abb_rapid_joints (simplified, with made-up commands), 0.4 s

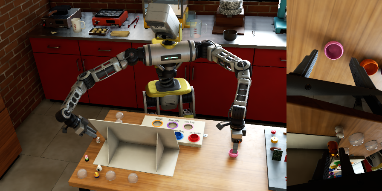R joints 39 70 -38 58 -69 102 65, 380 -473 919, -10 63 -77, -99 -16 0, 21. L joints 90 28 -108 56 -80 75 -78, 579 238 907, 0 0 -100, -97 26 0, 68. Torso joints 442. Base. Camera 1750 -257 2034, -83 4 -55, 9 99 -7
T_ROB_R: MoveAbsJ [38.6,69.8,-38.0,58.5,-68.9,101.8,64.7], v10, fine, tool0;
T_ROB_R: g_MoveTo 21.2;
T_ROB_L: MoveAbsJ [89.8,28.0,-108.2,55.9,-79.5,75.0,-78.4], v10, fine, tool0;
T_ROB_L: g_MoveTo 68.4;
Set_torso [441.7];
Set_base [0.0,0.0,0.0];

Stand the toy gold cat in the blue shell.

T_ROB_R: MoveAbsJ [16.4,91.7,-37.3,87.3,-47.7,83.1,65.6], v300, fine, tool0;
T_ROB_R: g_MoveTo 10.8;
T_ROB_L: MoveAbsJ [89.8,27.9,-108.2,55.7,-79.5,75.1,-78.4], v10, fine, tool0;
